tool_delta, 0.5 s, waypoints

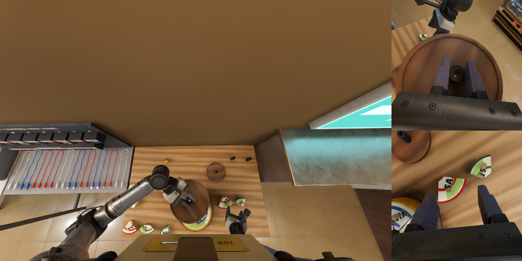R 219 857 -164, 18 84 50, 94 0 -33, 64. L -28 641 -80, 66 50 -55, -64 0 -77, 23. Base. Head 0 69. Camera 1878, 0 93 36, 100 0 0

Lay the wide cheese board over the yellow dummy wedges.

R504502503500498501500 L530558577482500510477 B500500500 E499500
